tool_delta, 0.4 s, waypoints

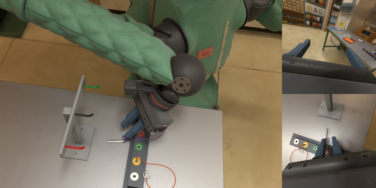R -7 632 284, -54 81 -21, -36 0 93, 20. L 728 467 246, -53 7 -85, -85 -5 52, 110. Camera 673, 3 85 52, 100 -4 0

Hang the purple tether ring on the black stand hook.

R481504460495474515500 L500500500500500500500
